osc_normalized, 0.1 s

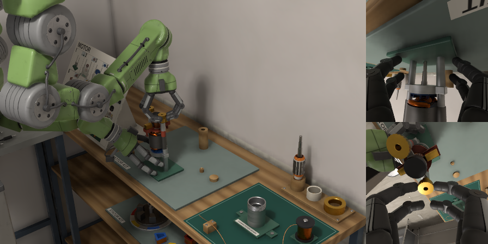R 433 -109 203, -7 -14 -99, 90 -44 0, 22, tips 18 -21 131, 18 18 131, -18 13 129, -18 -12 129. L 430 -49 41, 65 -37 -66, 48 88 -2, 92, tips 19 54 147, 18 -54 147, -18 -54 147, -18 54 147. Base. Camera -329 -1300 927, 51 73 -46, 81 -59 -5

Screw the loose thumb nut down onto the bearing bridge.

[0.000, 0.000, 0.000, 0.000, 0.000, 0.000, 0.57, 0.000, -0.015, 0.001, 0.000, 0.014, 0.001, 0.000, 0.000, 0.000, 0.000, -0.010, 0.000, 0.000, 0.000, 0.000, 0.000, 0.000, 0.000, -0.58, 0.000, 0.000, 0.000, 0.000, 0.000, 0.000, 0.000, 0.000, 0.000, 0.000, 0.000, 0.000, 0.000, 0.000, 0.000]
